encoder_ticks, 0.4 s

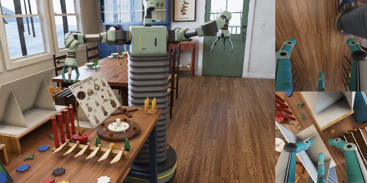R joints 125 91 -126 106 -129 94 -17, 396 -541 264, 21 -14 -97, -97 -12 -20, 47, tips 0 -32 147, 27 16 147, -27 15 147. L joints 102 20 66 119 -63 -126 -9, 169 587 388, 1 0 -100, 0 -100 0, 142, tips 0 82 147, 71 -41 147, -71 -41 147. Torso joints 485. Base. Camera 2014 -241 672, -95 8 -30, 10 99 -3
3467,3079,609,3251,584,3113,1850,47,0,-32,147,27,16,147,-27,15,147,3207,2281,2803,3400,1329,614,1948,142,0,82,147,71,-41,147,-71,-41,147,485,0,0,2048

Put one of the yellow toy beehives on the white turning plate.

3254,3025,557,3206,632,2791,2034,47,0,-32,147,27,16,147,-27,15,147,3207,2280,2802,3400,1328,614,1948,142,0,82,147,71,-41,147,-71,-41,147,485,0,0,2048
